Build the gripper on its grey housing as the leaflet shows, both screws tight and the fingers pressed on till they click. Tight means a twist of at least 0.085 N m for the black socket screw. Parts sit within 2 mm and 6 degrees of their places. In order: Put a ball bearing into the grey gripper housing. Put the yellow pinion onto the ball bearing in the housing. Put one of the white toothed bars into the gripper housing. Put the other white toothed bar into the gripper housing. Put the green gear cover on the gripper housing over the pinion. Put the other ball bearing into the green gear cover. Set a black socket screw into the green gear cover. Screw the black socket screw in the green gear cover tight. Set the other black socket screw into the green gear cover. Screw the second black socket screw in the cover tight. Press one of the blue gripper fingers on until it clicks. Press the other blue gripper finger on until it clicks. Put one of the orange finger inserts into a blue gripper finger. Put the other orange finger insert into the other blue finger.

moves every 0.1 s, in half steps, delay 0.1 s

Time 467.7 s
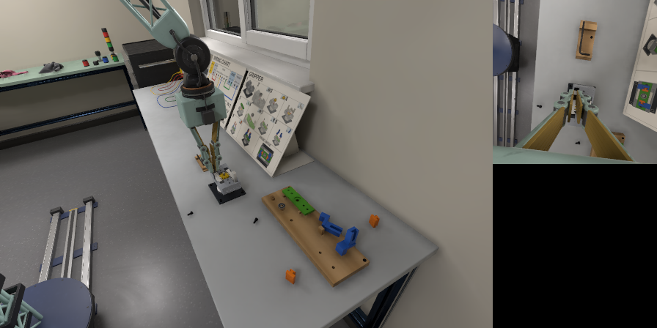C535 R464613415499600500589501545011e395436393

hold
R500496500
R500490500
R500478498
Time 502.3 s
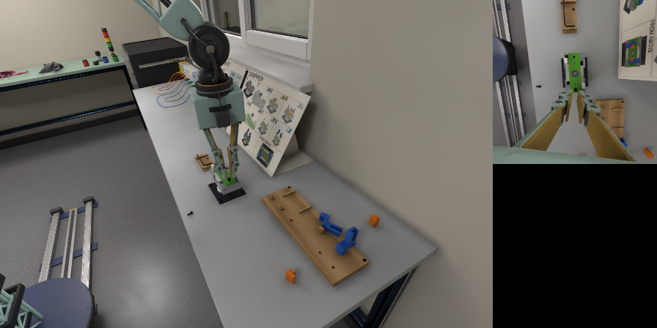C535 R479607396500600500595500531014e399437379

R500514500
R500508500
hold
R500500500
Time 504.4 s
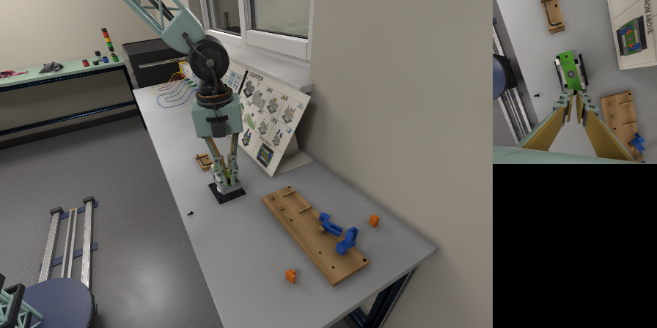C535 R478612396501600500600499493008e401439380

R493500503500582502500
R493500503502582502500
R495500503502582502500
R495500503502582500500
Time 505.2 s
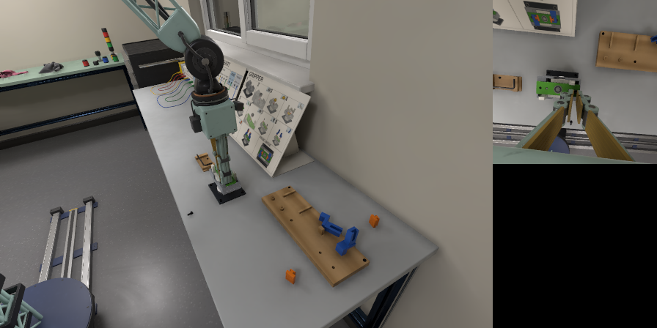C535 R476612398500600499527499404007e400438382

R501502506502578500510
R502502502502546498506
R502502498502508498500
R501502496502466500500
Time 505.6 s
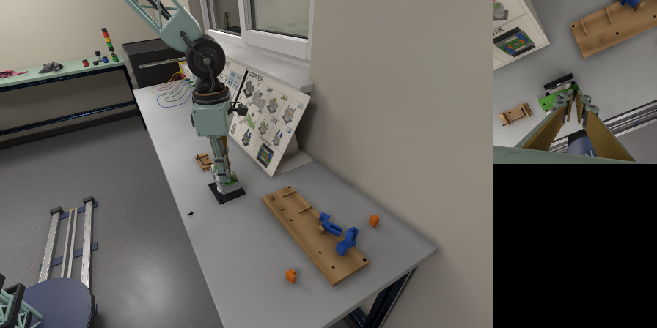C535 R476612399500600500496500400014e400439382

R499502494500434500500
R502500492500418500500
R502500492500416500500
R504500493500418500500
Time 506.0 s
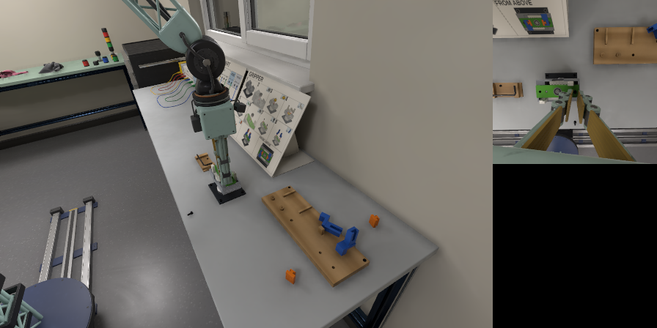C535 R476612397500600500545500411014e400439381

R503498495500418500500
R507500495500418500500
R507500495500420500500
R507500497500420500500
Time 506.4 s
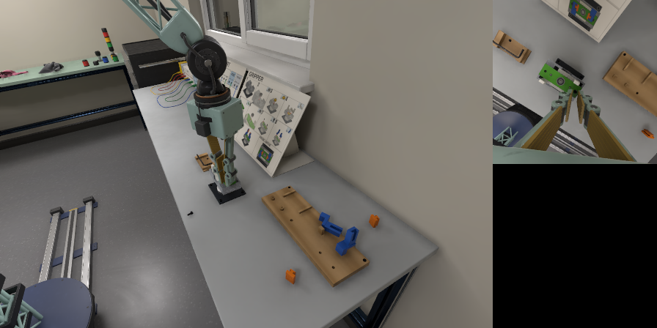C535 R477612396500600500588500453014e401439380

R506500499500418500500
R508500500500418500500
R510500500500418500500
R508500500500424500486
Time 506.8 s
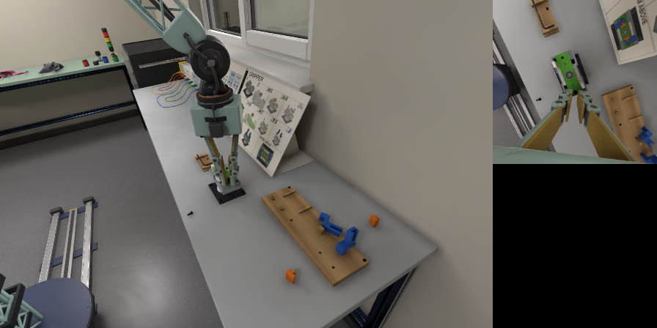C535 R479612396500600500599500512014e401440380

R504502501500456500500
R500500500500494500500
R496500499500536500500
R494500499500566500500
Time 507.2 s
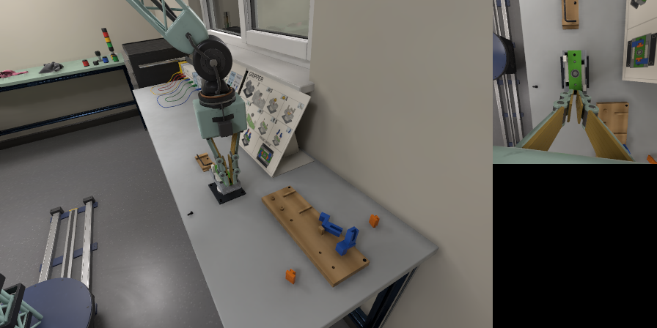C535 R479612396500600500599500514008e402441380

R492500500500580500500
R492500500500582500500
R493500503500582502500
R493500505500582502500
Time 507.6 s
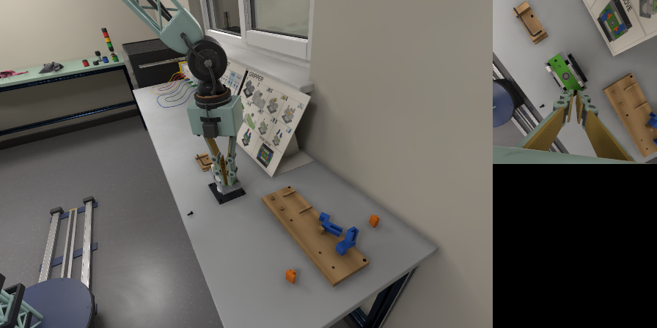C535 R478612396501600500593499462007e401439380

R495500505500582502500
R495500505502582500500
R497500505502582500500
R499500506502582500500
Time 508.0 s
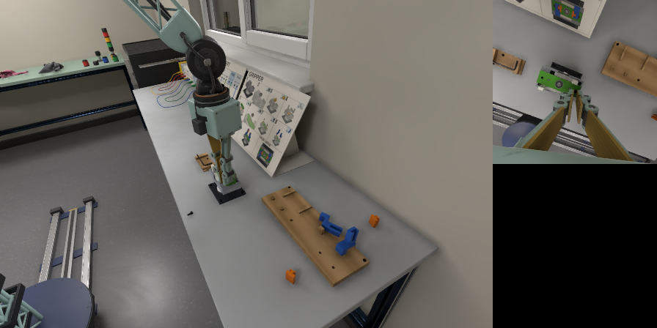C535 R476612397500600500554500416007e400439381

R498500508500582500500
R501500506502582500500
R501500506502574500510
R502500502502544500506
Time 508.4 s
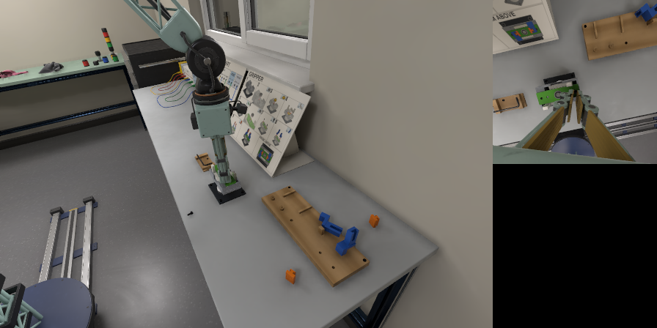C535 R476612399499600499498499400007e400439382

R502500500502508498500
R501502494502466498500
R500502492502434500500
R502500492500418500500
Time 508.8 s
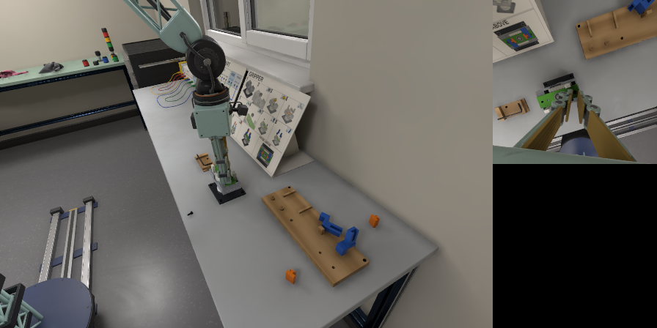C535 R476612398500600500516500401014e400439381

R504498493500416500500
R503500495500418500500
R503500495500418500500
R505500495500418500500
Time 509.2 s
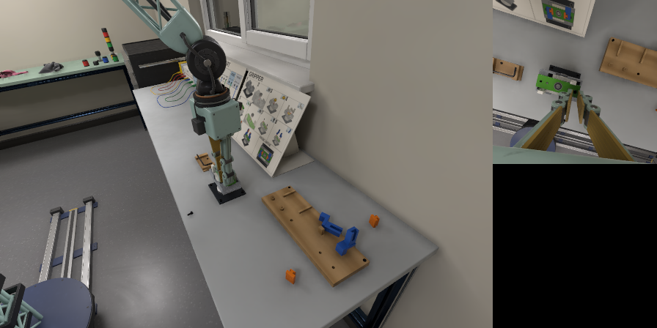C535 R477612397500600500575500434014e400439380

R507500495500420500500
R507502497500420500500
R507500497500418500500
R508500500500418500500
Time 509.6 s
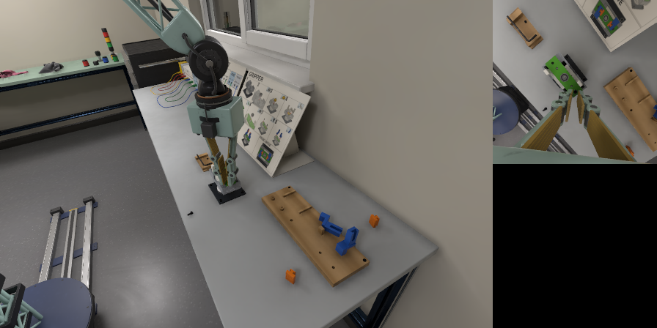C535 R478612396500600500598500481014e401440380

R510500500500418500500
R508500502500424500486
R504500501500454500500
R500500500500494500500
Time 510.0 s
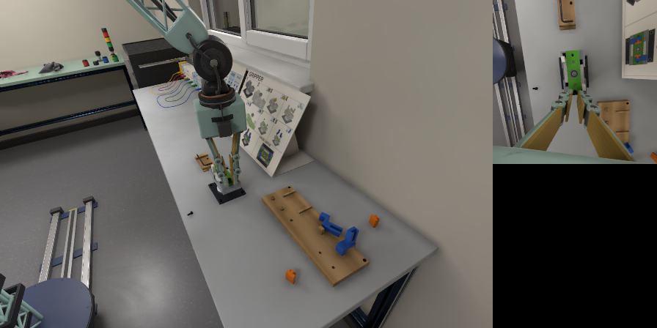C535 R480612396499600500595501531010e402441380

R496502499500536500500
R494502499500566498500
R492502498500580500500
R492502500500584500500
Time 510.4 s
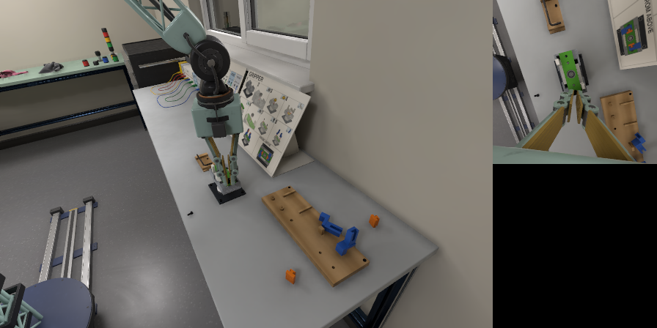C535 R478612396501600500600499492007e401440380

R493502503500582502500
R493502503500582502500
R495502505500582502500
R495502505500582502500
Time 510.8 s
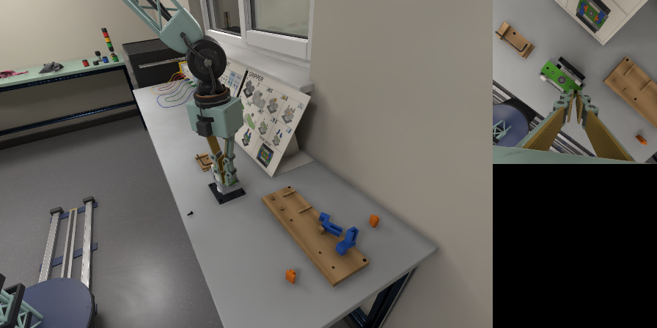C535 R477612397500600499577499436007e400439381

R497502505502582500500
R497502505502582500500
R499502506502582500500
R501502506500580502500
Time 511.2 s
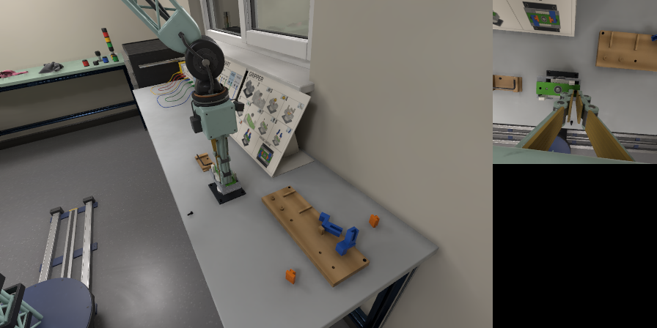C535 R476612398500600499526499403007e400439382

R501502506502574500500
R501502504502548498500
hold
hold
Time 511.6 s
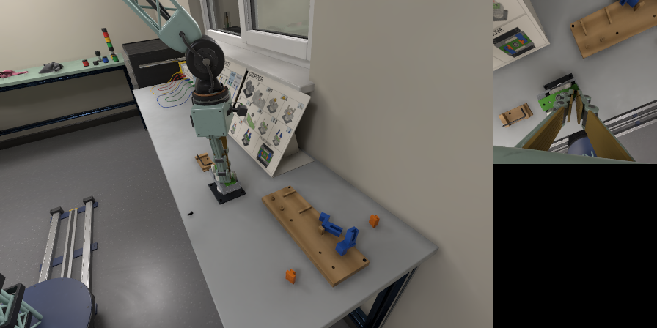C535 R476612399500600500490500401007e400439382

hold
R500500500
hold
R500500500500500500500
hold
R500500500500500500510
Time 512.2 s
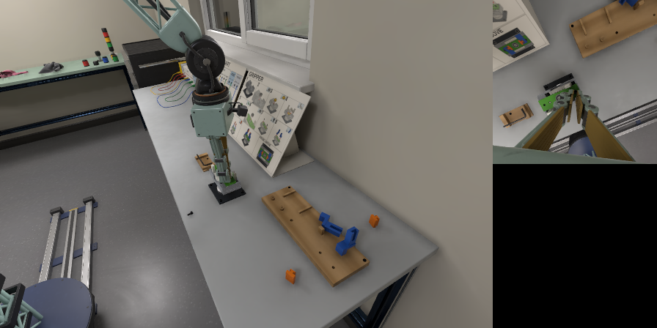C535 R476612399500600500490500401007e400439382

R500502500500496500506
R500502498500482500500
R501502494500454502500
R502502492500430502500
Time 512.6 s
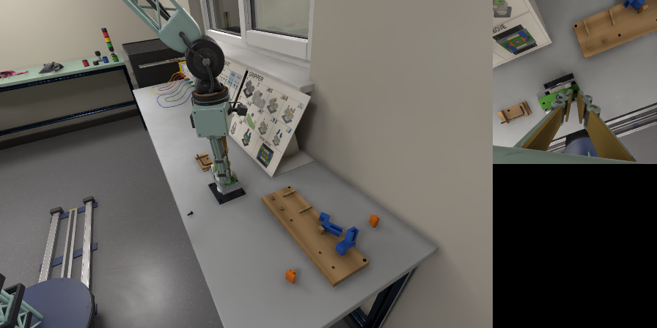C535 R476612398500600500513500401014e400439382

R502500492500418500500
R504500493500418500500
R504500493500418500500
R505500495500418500500
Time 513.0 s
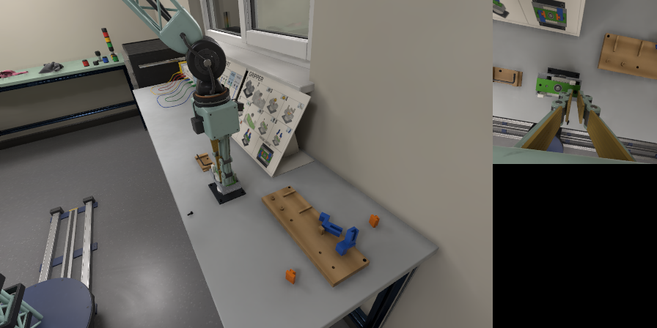C535 R477613397500600500562500421014e400439381

R505500495500418500500
R507500497500420500500
R507500497500418500500
R509498498500418500500
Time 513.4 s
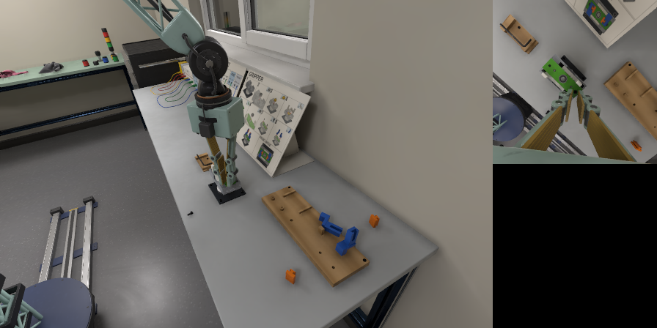C535 R478612396500600500596500471014e401440380

R508500500500418500500
R508500500500420500500
R506500501500432500486
hold
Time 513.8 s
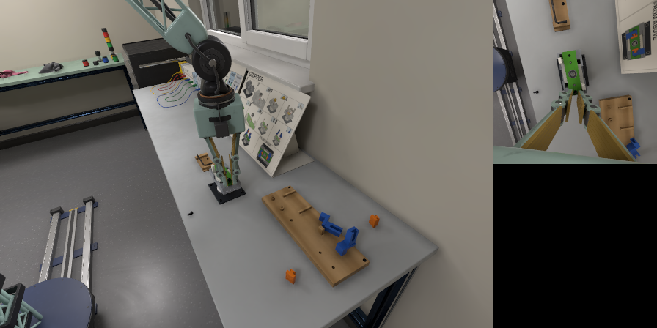C535 R480612396500600500596500528014e402441380

R500502500500506500500
R496502499500546500500
R492502498500572498500
R492502500500582498500
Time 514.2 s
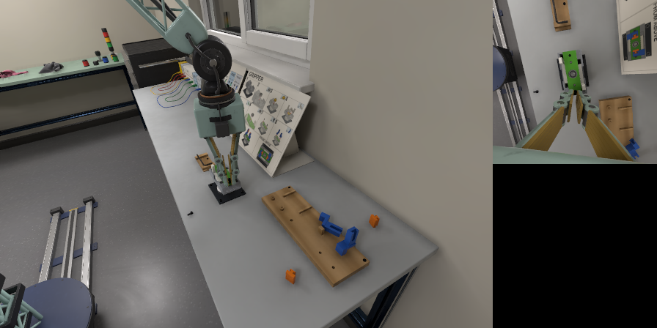C535 R479612396500600500600500503008e401440380

R492502500500584500500
R493502503500582502500
R493502505500582502500
R495502505502582502500
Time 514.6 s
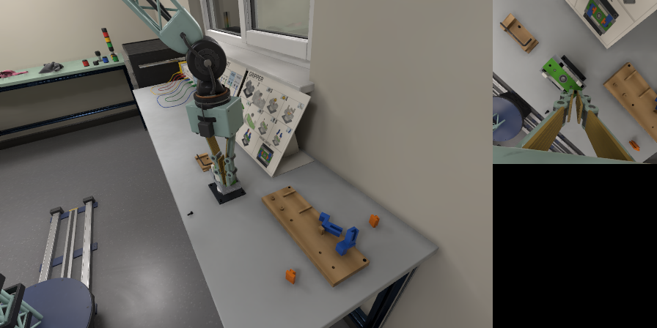C535 R477612396501600499583499445007e400439381

R495502505502582502500
R497502505502582502500
R496502507500582500500
R499502506502580500500
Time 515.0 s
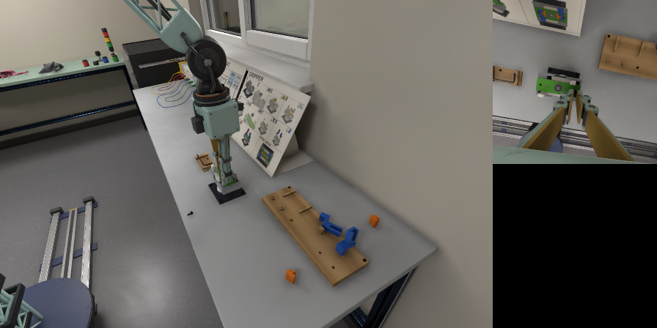C535 R476612398500600499536499407007e400439382

R499502506502580500500
R501502506502568500510
R501502504500536500506
R500502498502496500500
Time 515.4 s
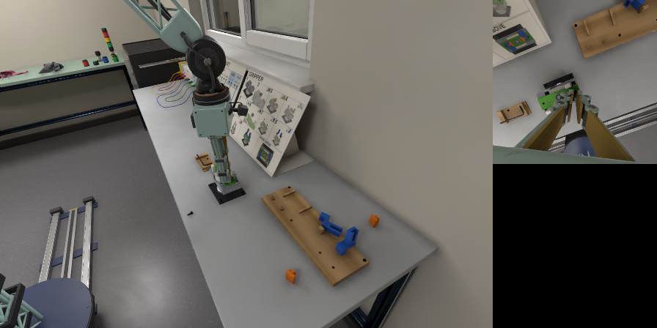C535 R476612399500600499491499400016e400439382

R499504494502454500500
R500498492500428500500
R504498493500418500500
R504500493500418500500
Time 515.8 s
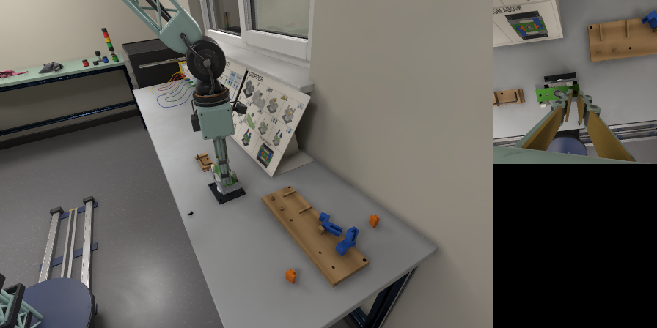C535 R476612398500600500535500406014e400439381

R504500493500418500500
R503500495500418500500
R505500497500418500500
R507500497500418500500
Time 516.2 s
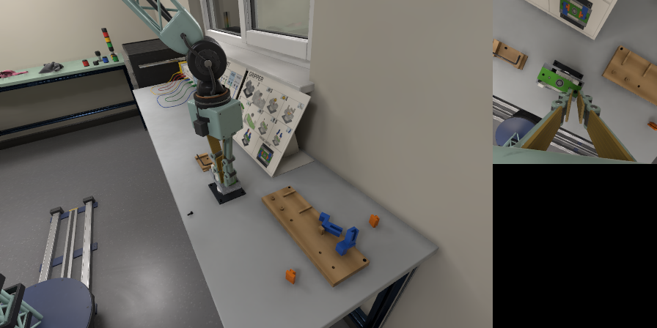C535 R477613396500600500583500444014e401439380

R509500498500418500500
R509500498500420500500
R508500500500420500500
R508500500500418500500
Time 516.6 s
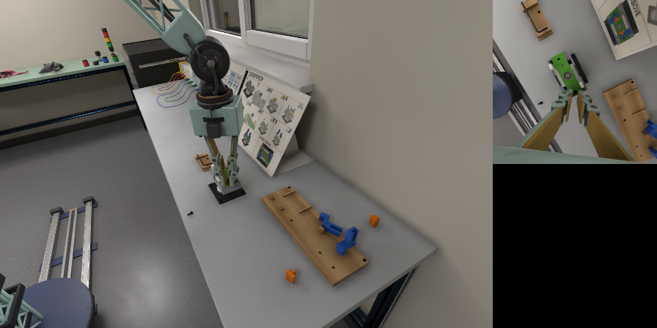C535 R479612396500600500600500509014e401440380

R506500501500432500486
R502502500500466500500
R500500500500506500500
R496500499500546498500
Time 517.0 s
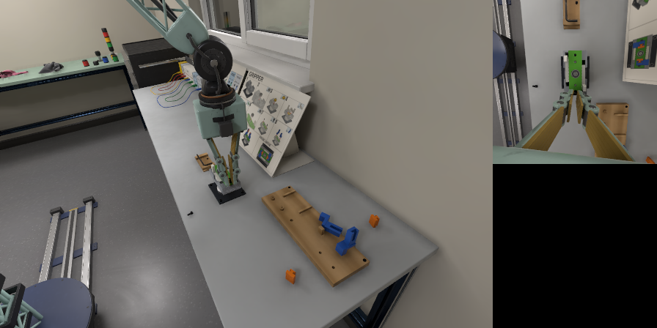C535 R479612396499600500597501524008e402441380

R492502498500572498500
R492502500500582500500
R492502500500584502500
R493502503500584502500
